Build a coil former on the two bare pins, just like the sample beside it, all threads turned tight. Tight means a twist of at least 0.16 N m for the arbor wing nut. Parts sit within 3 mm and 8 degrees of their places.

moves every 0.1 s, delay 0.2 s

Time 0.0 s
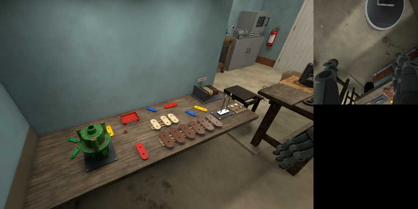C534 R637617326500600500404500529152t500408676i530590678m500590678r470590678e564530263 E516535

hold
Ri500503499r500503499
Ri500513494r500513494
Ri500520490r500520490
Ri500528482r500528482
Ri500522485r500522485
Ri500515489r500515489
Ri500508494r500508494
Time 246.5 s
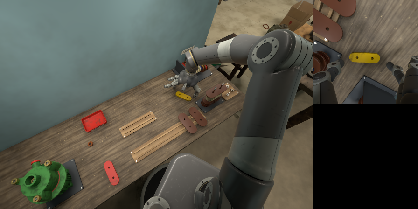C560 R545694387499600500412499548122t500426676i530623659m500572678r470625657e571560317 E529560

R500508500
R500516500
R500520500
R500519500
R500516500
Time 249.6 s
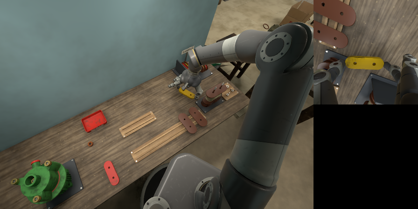C560 R548685381500600501424499565109t500430676i530609670m500562678r470608670e570553311 E529560

R515447469499529501500
R517448469499531500500
R521457472499533500500r500497501
R524471478499535500500
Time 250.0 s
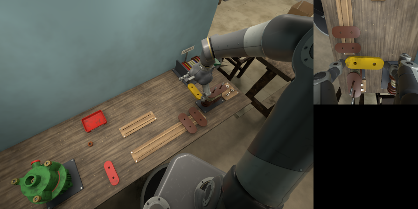C560 R555661367500600502459498591109t500430676i530602674m500562678r470601674e568535291 E529560

R528485487499536501500r500497501
R532496496499537501500r500496502
R535504504499536500500
R538507511499536500500
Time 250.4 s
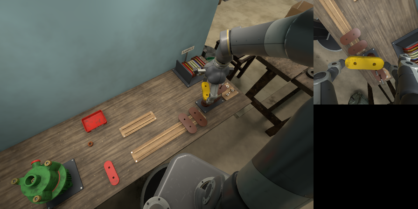C560 R566650359500600502512498599109t500430676i530602674m500562678r470598675e563526276 E529560

R537507514499534500500
R535506515500531499500
R530505513501527499500
R524504510501522499500
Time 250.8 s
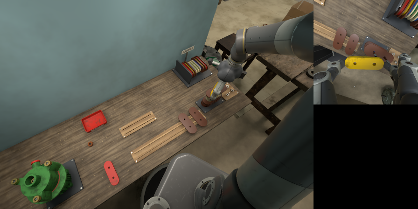C560 R580653363500600501557500582109t500430676i530602674m500562678r470595676e567529281 E529560

R518503508500516499500
R513502506500511500500
R507502503500506500500
hold
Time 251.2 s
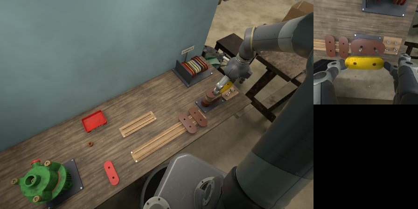C560 R592655368501600500583499556109t500430676i530602674m500562678r470595676e570533286 E529560

R500499499501500499500
hold
R500500500
hold
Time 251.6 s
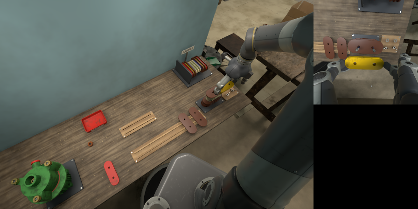C560 R593655368502600501585498552109t500430676i530602674m500562678r470595676e570533287 E529560

hold
hold
R496500506
R492500513
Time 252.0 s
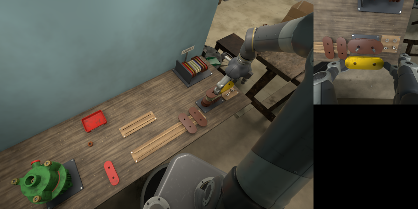C560 R593655368502600501585498553109t500430676i530602674m500562678r470595676e570533287 E529560

R491502516
R492504515
R495505509501500499500
R498506503
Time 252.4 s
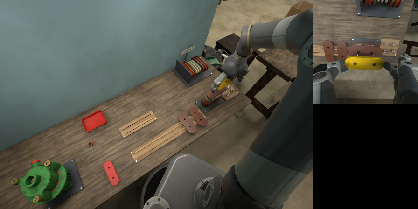C560 R590656374502600501585498553109t500430676i530602674m500562678r470595676e570535290 E529560

R499507499
R501506500
hold
R500500500
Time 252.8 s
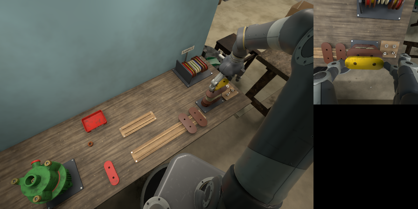C560 R589658376503600502585497553109t500430676i530602674m500562678r470595676e570537293 E529560

hold
hold
hold
R500508500
R500516500
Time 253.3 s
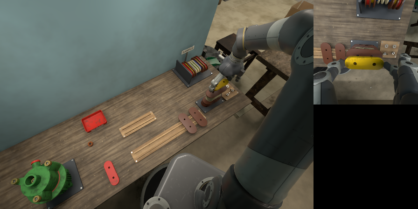C560 R589659376503600502585497553109t500430676i530602674m500562678r470595676e570537293 E529560

R500521500
R500521499
R500516500
R500511500
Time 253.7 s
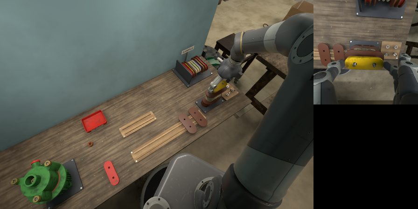C560 R589665376502600502585497553109t500430676i530602674m500562678r470595676e571539295 E529560

hold
R500501500
hold
hold
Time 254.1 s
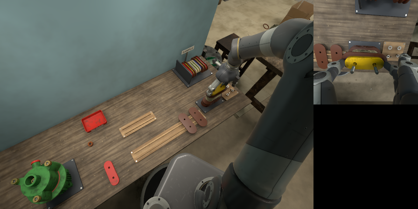C560 R589670376502600502585497553109t500430676i530602674m500562678r470595676e572541298 E529560

R500500500t500505501i500503498m500493500
R500499500t500501500i500501500m500500501
R500491500t500498500m500502500
R500480499499500501500t500497500m500503500
R499466498499498502500t500496501m500503500
R495459495499494502500t500489501i500508495m500513500r500510495
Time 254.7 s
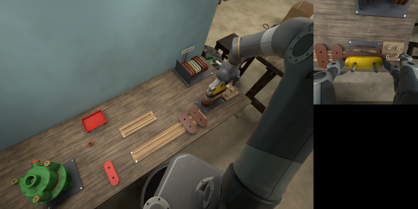C560 R589667376502600502585497553112t500428676i530602674m500563678r470595676e571540297 E529560

R484470485499483501500t500487502i500513491m500523500r500517491e496484477
R472487475499471500500t500489502i500511493m500522500r500522486
R467497470499466500500t500492500i500513490r500519487
R466500469499466500500t500493499i500510492r500513490
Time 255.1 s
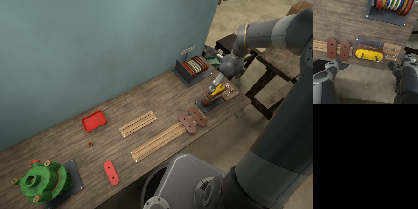C560 R584654371500600501573499568141t500417677i530610669m500581679r470607671e570534289 E529560

R467501469500466500500t500495498i500510492r500508493
R467505470500466500500i500506495r500504496
R468519471499467500500
R470534472499469501500i500502498r500503497
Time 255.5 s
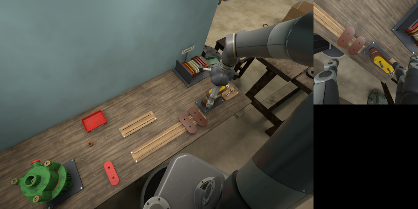C560 R571654359501600501534498594152t500409677i530621661m500590678r470623659e565527278 E529560

R473544475499472501500r500503497
R476548477500475500500r500503497
R478546480500478500500
R481540483500481501500r500503497
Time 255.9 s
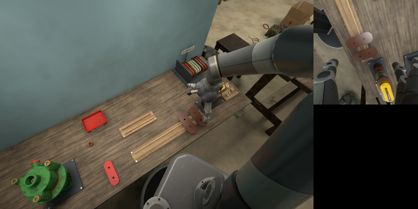C560 R556670346500600501481499598152t500408676i530624657m500589678r470619662e563527278 E529560

R485533486500484501500r500507494
R488527488501488500500r500507494
R491519491501491500500
R494512494500494500500
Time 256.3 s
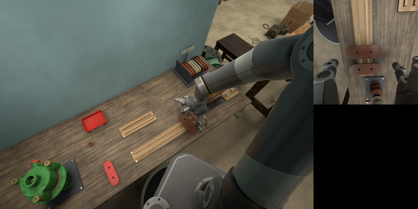C560 R549685339499600501457499590152t500408676i530625657m500589678r470618663e565533289 E529560

R498505497
hold
hold
R500500500
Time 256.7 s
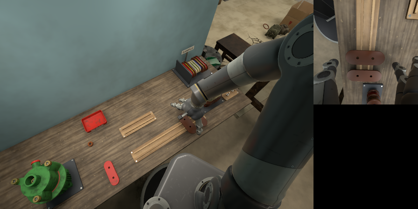C560 R546692337500600501448499585152t500408676i530625657m500589678r470625657e563535293 E529560

hold
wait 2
R500509501
R500517501
R500520500
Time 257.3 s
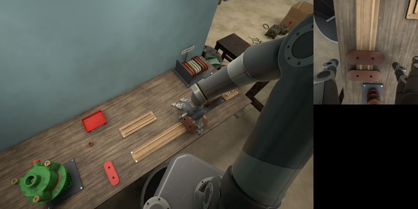C560 R546692337500600501448499586152t500408676i530625657m500589678r470625657e563535293 E529560

R500519500
R501516500
R501512500500499500500
R500506500
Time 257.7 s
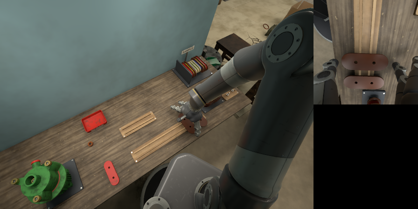C560 R546701337499600501448499586152t500408676i530625657m500589678r470625657e562540300 E529560

R500502499
hold
hold
Rt500504500m500497500
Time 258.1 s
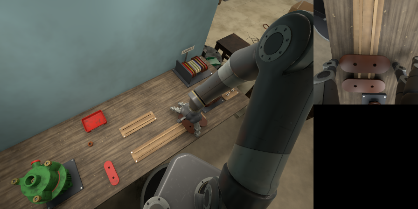C560 R546703337499600501448499585152t500408676i530625657m500589678r470625657e561542303 E529560

Rt500505500m500496500
Rt500505500m500496500
Rt500504500m500496500
Rt500504500m500496500
Rt500504500
Rt500501500m500501500
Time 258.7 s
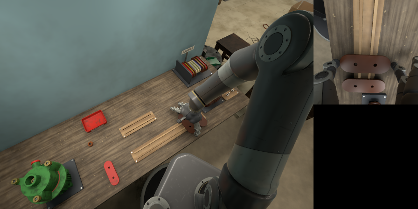C560 R546703337499600501448499585147t500414676i530625657m500584679r470625657e561542303 E529560

Rt500501501i500498501m500495501r500499501
Rt500505502i500494505m500489503r500496504
Rt500508503i500493506m500485504r500491507
R500498500t500509503i500492506r500491508
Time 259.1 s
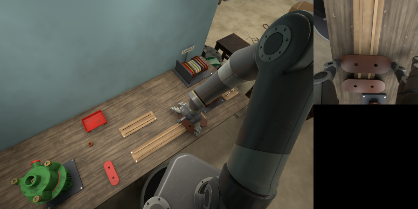C560 R546703337499600501447499585145t500416676i530624657m500584678r470625657e561542303 E529560

R500490500t500510502i500492506m500487502r500492506
R501480500500501500500i500492506m500487502r500492506
R506468503500506500500i500492505r500492505
R511457507500511500500i500492505r500492505
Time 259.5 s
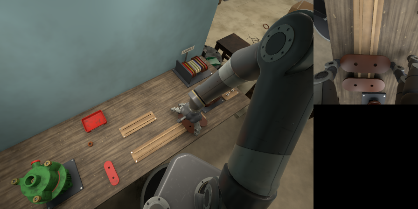C560 R546701337499600501447499585141t500416677i530615664m500581679r470615665e562541301 E529560

R517451511500516500500i500492505r500492505
R522448514500520500500i500492505m500486503r500492505
R524447515500521501500i500492505r500493504
R524447515499522501500i500493504r500496502
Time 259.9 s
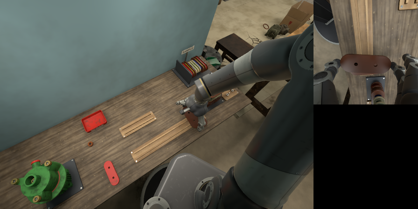C560 R549686339500600502458499591141t500417676i530607670m500581679r470607670e564532287 E529560

R526449516499524500500
R529453519500527500500r500498501
R533467521500530500500
R536483522499533500500
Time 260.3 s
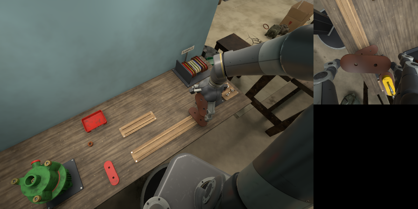C560 R560663345500600502490498599141t500417676i530598675m500581679r470600675e562525272 E529560

R537496524499534500500
R537505524500533500500e517512521
R534508521501531500500e517512520
R530507518500527499500
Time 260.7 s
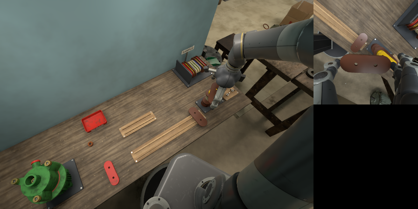C560 R575651354500600501537499593141t500417676i530597676m500581679r470598675e564526274 E529560

R524506515500522499500
R518505512501518499500
R514503508501513499500
R509502505501508500500
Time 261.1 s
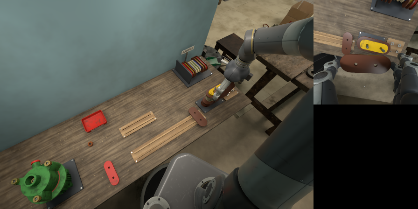C560 R589654363500600500574500567141t500417676i530597676m500581679r470598675e571531283 E529560

R504501503
hold
R500500499500500499500
hold
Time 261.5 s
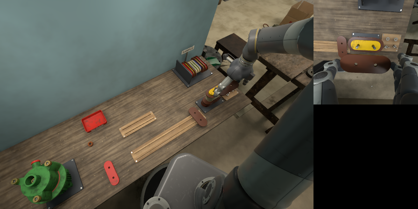C560 R595655366501600501585499552141t500417676i530597676m500581679r470598675e572533285 E529560

hold
hold
R500499500
hold
hold
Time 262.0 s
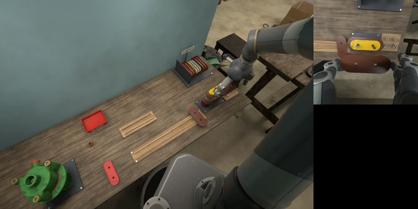C560 R595655366501600501585498552141t500417676i530597676m500581679r470598675e572533285 E529560

hold
R495502507
R490504515
R487505519
R487505518
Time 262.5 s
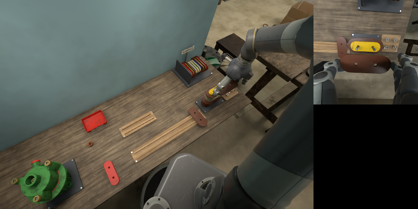C560 R593656369501600501585498552141t500417676i530597676m500581679r470598675e572533287 E529560

R492507511
R496509505
R499508502
R500506501
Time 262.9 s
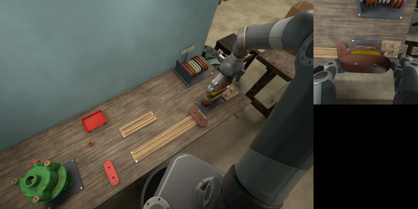C560 R589659375502600501585498552141t500417676i530597676m500581679r470598675e571537292 E529560

hold
R500501499
hold
hold
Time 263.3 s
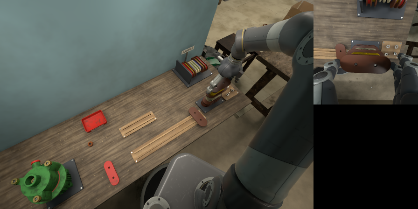C560 R589661375502600501585498552141t500417676i530597676m500581679r470598675e572538294 E529560

hold
R500506500
R500512500
R500515500
R500515500
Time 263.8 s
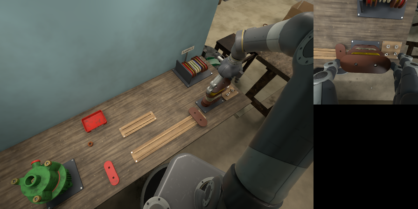C560 R589661375502600501585498552141t500417676i530597676m500581679r470598675e572538294 E529560

R500512500
R500509500
hold
hold
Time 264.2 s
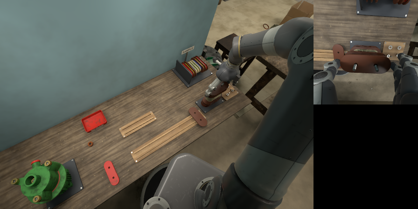C560 R589668375501600501585498552141t500417676i530597676m500581679r470598675e573541297 E529560

hold
hold
R500501500t500507502m500490502r500499500
Rt500502501m500497501
R500497500t500499500m500501500r500501500
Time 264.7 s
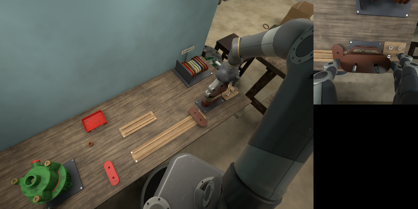C560 R589670375501600501585498552141t500417676i530597676m500581679r470598675e573541297 E529560

R500492500t500498500m500502500r500501500
R500487500t500497500m500503500
R500485500t500496500m500504500
R500490499t500494500i500513492m500505500r500512492
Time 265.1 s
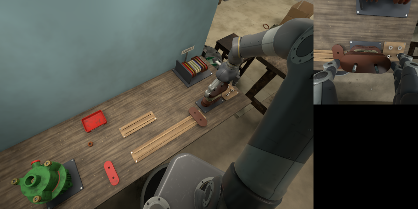C560 R589669375501600501585498552144t500415676i530597676m500583678r470598675e573540297 E529560

Ri500517490m500504500r500515491
R500500500t500497500i500516490m500503500r500516490
Ri500516489r500516489
R500498500t500505500i500513490m500496500r500513490
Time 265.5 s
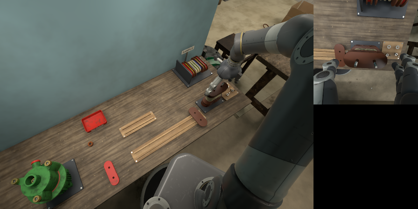C560 R589664375502600501585498552152t500409676i530606671m500589678r470607670e572539295 E529560

R500486500500500501500
R498474498499499501500t500505500m500496500
R485470488499495501500t500503500m500496500
R469473478500491501500t500501501m500497501
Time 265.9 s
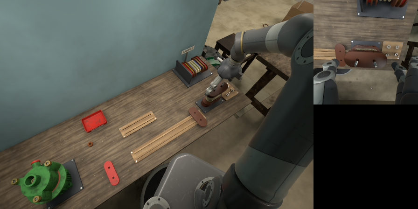C560 R588662375501600501585499552151t500412676i530623659m500586679r470623659e572538294 E529560

R458480470500488500500t500510503i500498502m500482504r500499501
R453488466499485500500t500502501i500500499m500497501r500502498
R451495464499485500500t500512503i500498502m500482503r500499501
R451498464499485500500t500498498i500501499m500507497r500502498
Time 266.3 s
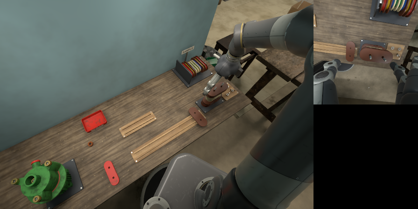C560 R576650367500600501578499563142t500415677i530624657m500580680r470623659e565530283 E529560

R450499464499485500500t500504500i500501499m500494500r500501499
R451499464499485501500t500495497i500503497m500511496r500503497
R451500464499485501500t500496498i500503497m500507498
R451500464500485500500i500504496
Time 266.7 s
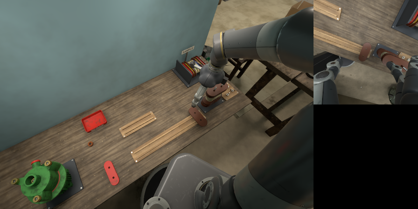C560 R554649351501600501561499579131t500420678i530622659m500574680r470622659e555523270 E529560

R450500464500485500500i500505496m500504499r500504496
R451500464499485501500
R451500464499485501500
R451500465499485501500i500501499
